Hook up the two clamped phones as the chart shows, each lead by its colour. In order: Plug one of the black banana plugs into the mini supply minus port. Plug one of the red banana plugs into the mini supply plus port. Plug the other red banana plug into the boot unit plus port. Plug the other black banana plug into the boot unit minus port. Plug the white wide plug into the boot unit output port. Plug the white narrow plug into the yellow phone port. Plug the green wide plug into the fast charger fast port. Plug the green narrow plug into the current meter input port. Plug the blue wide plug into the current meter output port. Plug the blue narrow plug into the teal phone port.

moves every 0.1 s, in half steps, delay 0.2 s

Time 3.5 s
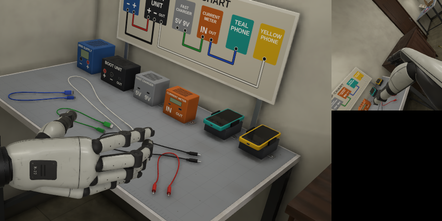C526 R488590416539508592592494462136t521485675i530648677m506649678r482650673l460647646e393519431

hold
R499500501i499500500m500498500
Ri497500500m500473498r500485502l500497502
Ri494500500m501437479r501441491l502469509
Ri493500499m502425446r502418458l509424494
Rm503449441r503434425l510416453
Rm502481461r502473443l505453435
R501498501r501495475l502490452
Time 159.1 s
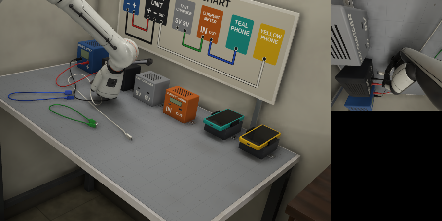C526 R463652624469522592491596474000t524557655i526578657m509564590r486561580l469560572e406545534

Rt501505498i501496498
Rt501504498m500500501
Rr500500501l501499501
Rm500500502
R500498500501500499500
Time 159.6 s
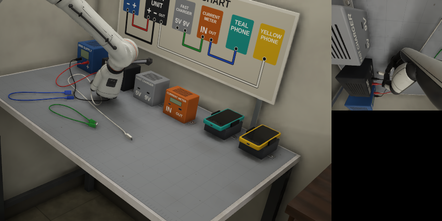C526 R463652624469522593491596474000t524557655i526578657m509564590r486561580l469559573e406544534

R504498504501500496500
R510498507501500493500
R513498510501502493500
R513498510503502494500
R509498508503502494500
R507498507501500496500
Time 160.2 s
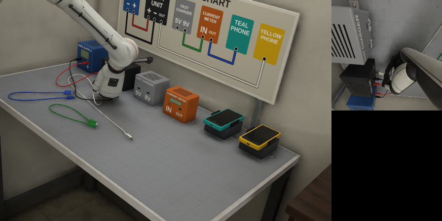C526 R465652626471523593495597475000t524557655i526578657m509564591r486561581l469559573e406545535

R506498506500500497500
R506498503
R504498501
R503498503
R503498503501500499500
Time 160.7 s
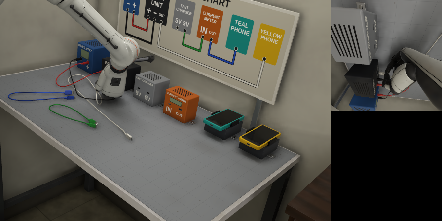C526 R468652628472523593498597476000t524557655i526578657m509564591r486561581l469559573e406546536

R503498503l501500501
R503498503t501505497i501495497m500500499
R501498504t501506497i501494497r499500499l500501499
Rt501507497
Rt502508496i501493496m500500499
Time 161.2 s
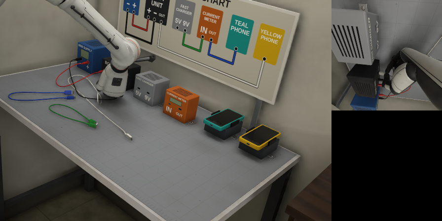C526 R469652629472522593498597476000t524557655i526579657m509564591r486561581l469559574e407546536

Rt502509496i501492496r500501499
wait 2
Rt503513493i503487493m500500501
R500498503500500500500t504518490i504483490
R500500503499500504500m500500499
R500502503496500510500m500500499
R503502503494500511500
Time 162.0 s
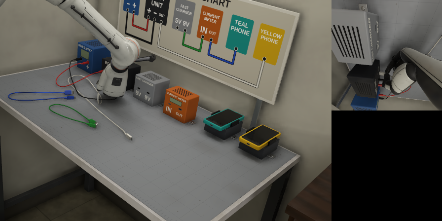C526 R469652629472523593497597475000t523557655i526579657m509564590r485561580l469560572e407547536

R501504504494500511500
R501504504496500513500
R501504507497500511500
R500504508497500508500
R501504510
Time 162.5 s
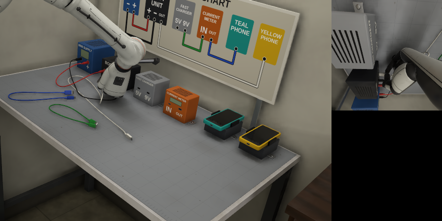C526 R469653629470524592487595471000t522558654i526579657m509564589r485561580l469560572e410551538

R501504513
R503502514
R504502516
R506502517
R504500518
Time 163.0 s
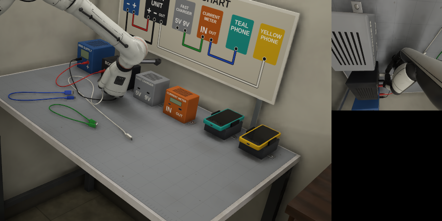C526 R470653629469526592485594469000t521558654i526579657m509564589r485561580l469560572e411552538

hold
R504502518
hold
hold
R503500517501498499500
R503500514499498496500
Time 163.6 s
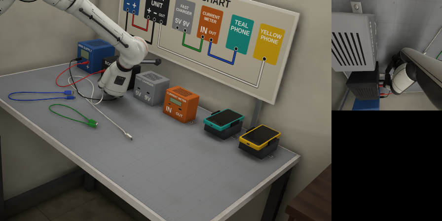C526 R470653629470526592485594469000t521558654i526579657m509564589r485561580l469560572e411552539

R501500513497498492500
R500498511497500492500
hold
hold
R501498507500498500500
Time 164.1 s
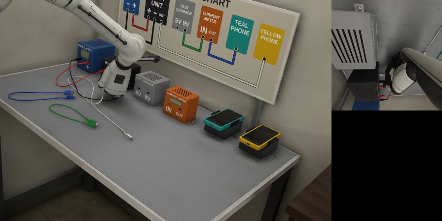C526 R470653629471530591489593466000t521558654i526579657m509564589r485561580l469560572e409550539

hold
hold
R501498510500500500500
R503498511
R504498513
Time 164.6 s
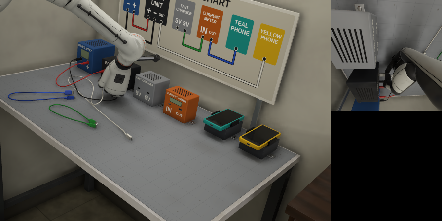C526 R470653629471530591490593466000t521558654i526579657m509564589r485561580l469560572e409550539

R506498514499500499500
R504496516
R506496517
hold
hold
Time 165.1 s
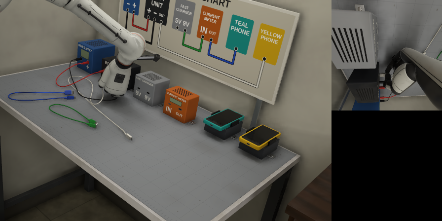C526 R470653630471531590490593465000t521558654i526580657m509564589r485561580l469560572e409550540

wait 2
Rt506514492i503484490m500500501r500499500l501499501
Rt505504497i502493495m500499507r500499502l500500503
Rt504493500i500503498m500498512r500498507l502496507
Rt503489502i499506500m500499507r500498508l501497510
Rt502488502i499507501m500500503
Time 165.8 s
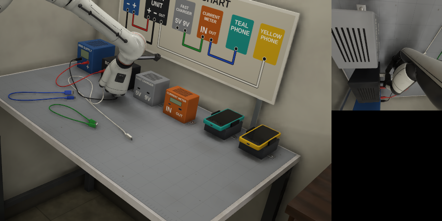C526 R471654631471532590490593464000t521558653i526580657m509563592r486561581l469559573e409550540

R497500503501498499500t500494501m499500503r500500503l500500505
Rt500499500i499504501r500500503l501500502
Ri499504501m500500503r500500503
R499502496m500500503
R499502490m500500503r500499502
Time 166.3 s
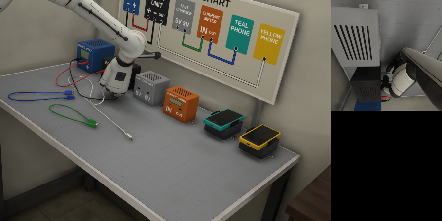C526 R471653632471533590491593464005t524547655i525586656m509562602r486559591l470556584e409550540

R500502480
R504500473
R510496470r500499501
R515486467i500502501
R515472467
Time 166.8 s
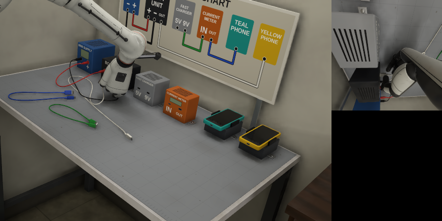C526 R472653628471532590491593464005t524547655i525587657m509561605r486558593l470556584e409550538

R515458467
R514456472i500498500
R511464480i500498499
R506480489i500498499
R500492494
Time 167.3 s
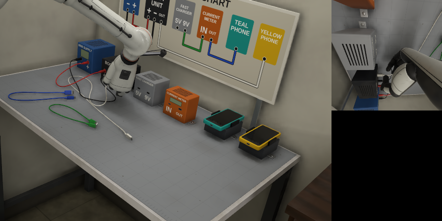C526 R476644620471532590491593464006t524547655i525588657m509562605r486557594l470556584e408546534

hold
hold
hold
R500498480486506497500
R503498460472512494500
R503494455467514493500t500499500
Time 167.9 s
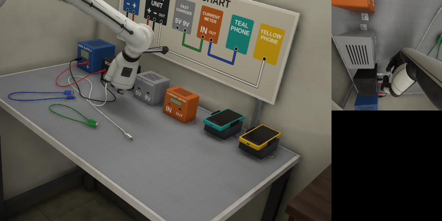C526 R477643619471533590491593463005t524547655i525587657m509561605r486557594l470556584e407545533

R503496455467514493500
R503496455466514492500
R504494456465514493500
R504492456465516493500
R506494455465514493500
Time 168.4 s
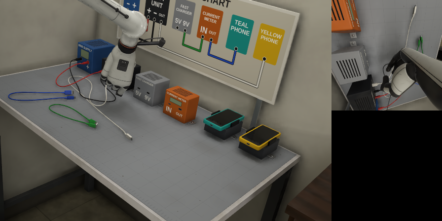C526 R478644607484557581490580441006t524546655i525587657m509561605r486557594l470556584e401539532

R503494455465514493500
R504496456465514493500
R503496458465514493500
R503498458465514493500
R504498456466514492500
